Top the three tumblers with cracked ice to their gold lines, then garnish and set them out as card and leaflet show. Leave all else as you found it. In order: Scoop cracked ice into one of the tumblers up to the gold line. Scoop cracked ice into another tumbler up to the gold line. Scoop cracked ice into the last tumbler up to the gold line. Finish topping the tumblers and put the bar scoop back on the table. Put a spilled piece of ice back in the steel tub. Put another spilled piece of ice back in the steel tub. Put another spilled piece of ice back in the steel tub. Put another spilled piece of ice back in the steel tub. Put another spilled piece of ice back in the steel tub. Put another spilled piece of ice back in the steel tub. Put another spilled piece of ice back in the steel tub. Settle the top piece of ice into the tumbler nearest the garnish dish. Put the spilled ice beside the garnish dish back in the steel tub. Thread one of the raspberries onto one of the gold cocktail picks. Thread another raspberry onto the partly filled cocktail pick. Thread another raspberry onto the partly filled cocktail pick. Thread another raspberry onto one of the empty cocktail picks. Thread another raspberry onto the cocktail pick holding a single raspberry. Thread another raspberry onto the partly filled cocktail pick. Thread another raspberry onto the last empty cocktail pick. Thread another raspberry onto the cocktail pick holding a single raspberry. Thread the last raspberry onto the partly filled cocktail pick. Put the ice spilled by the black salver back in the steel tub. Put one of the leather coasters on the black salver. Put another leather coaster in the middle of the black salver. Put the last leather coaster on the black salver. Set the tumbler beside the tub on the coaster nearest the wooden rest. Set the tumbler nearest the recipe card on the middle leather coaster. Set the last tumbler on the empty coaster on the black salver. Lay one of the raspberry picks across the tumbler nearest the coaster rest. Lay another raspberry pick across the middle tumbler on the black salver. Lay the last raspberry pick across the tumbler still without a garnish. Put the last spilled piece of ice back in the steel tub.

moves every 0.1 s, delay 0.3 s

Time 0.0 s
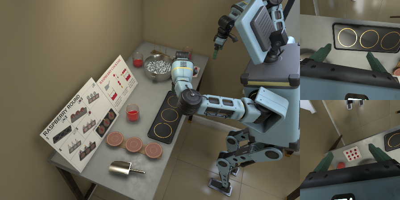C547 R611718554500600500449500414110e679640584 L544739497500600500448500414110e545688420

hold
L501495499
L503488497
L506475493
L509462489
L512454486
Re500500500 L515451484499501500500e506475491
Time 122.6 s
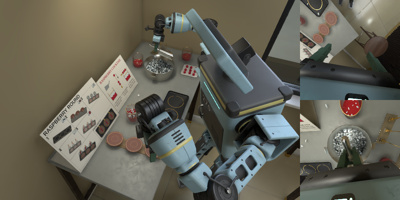C547 R511731582492600501519500598015e592680570 L500683359500600500522500402110e547662309

R500503493500482497500
R500504493501482497500
R500504493501482496500
R499503493501482496500
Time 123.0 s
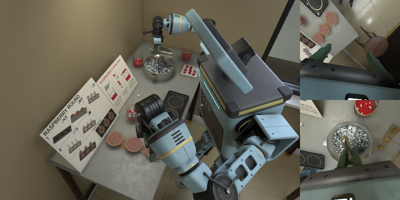C547 R511732579497600500491500600015e589680571 L500683359500600500522500402110e547662309

R499503494501482497500e493502501
R500503494502481497500e495503501
R500503494502482497500
R500504493502482497500
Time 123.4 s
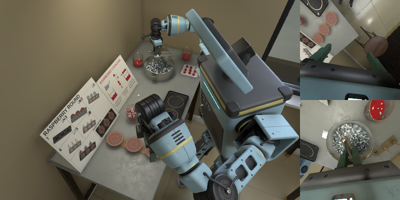C547 R511734576503600501463500593015e586679571 L500683359500600500522500402110e547662309

R499504493502482497500
R499503494502482498500
R499503494503482498500
R499503494503482498500
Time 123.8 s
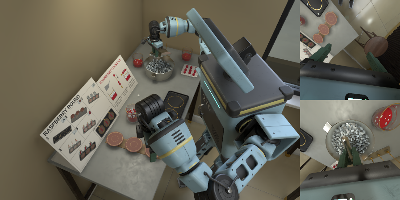C547 R511736573507600505438500579015e584680571 L500683359500600500522500402110e548662309

R499503494502482498500
R499502494501483499500e501502500
R498499493499485501500e503503500
R499492490494491503500e507503499
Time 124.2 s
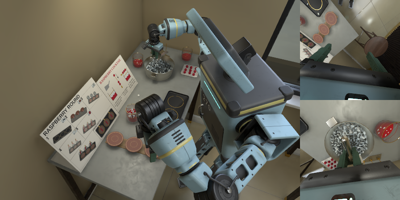C547 R510737570508599511419500559015e582679571 L500683359500600500522500402110e548662309

R500485487488496505500
R500482486484498507500
R499479486483500508500
R499480486483500507500
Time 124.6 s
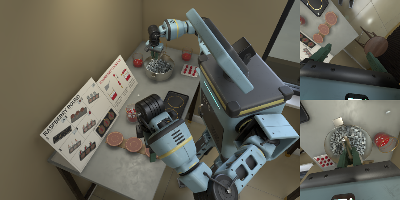C547 R510737567505599512409500540015e583679571 L500683359500600500522500402110e547662309

R499480486483500506500
R499484489487500505500
R500489493491500504500
R500494497
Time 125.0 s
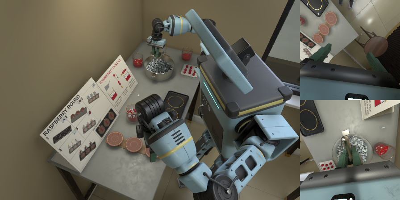C547 R509728560493599485408500538015e589681571 L500683359500600500522500402110e547662309

hold
hold
hold
hold
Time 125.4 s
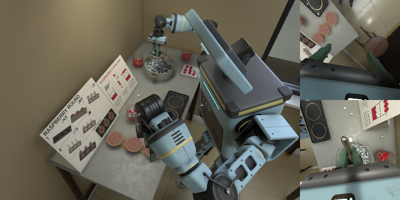C547 R509723557488595471408500539015e592682570 L500683359500600500522500402110e547662309

hold
R500501499
hold
hold
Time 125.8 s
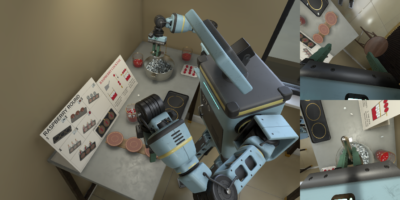C547 R509723557488595471408500539015e592682570 L500683359500600500522500402110e547662309

hold
R498506494497500501500
R496514488493500503500e501508500
R493522482490500505500e503511499
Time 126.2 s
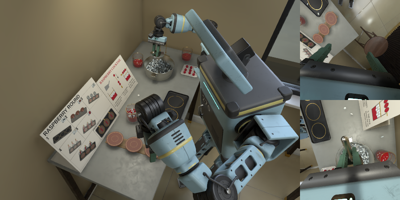C547 R509723557488595471408500539015e592682570 L500683359500600500522500402110e547662309

R492527478488501505500
R495525484490500504500
R497517493492500504500
R501514500494501503500
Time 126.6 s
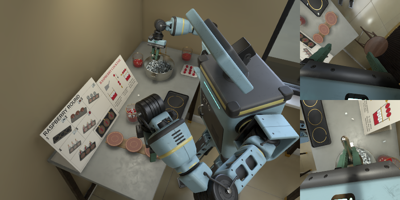C547 R507729552484591462408500538015e593685570 L500683359500600500522500402110e547662309

R502512504496501502500
R502511506496500502500
R502511505
R502511504499500500500
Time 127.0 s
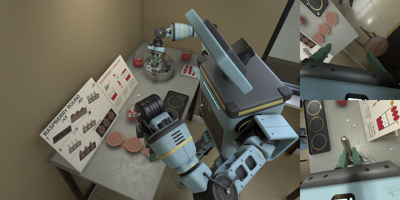C547 R506738548480585451408500539015e594687570 L500683359500600500522500402110e547662309

R501510503
R501509503502500499500e499503500
R501509502504500498500
R501509502504500498500
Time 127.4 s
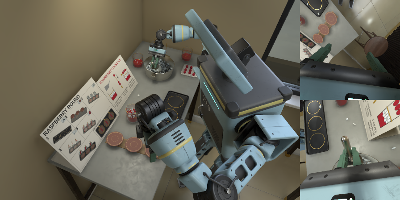C547 R507744550478582447408500539015e595688569 L500683359500600500522500402110e547662309

R501510502504500498500
R501509502504500499500
R501509502504500499500
R502508504504500498500
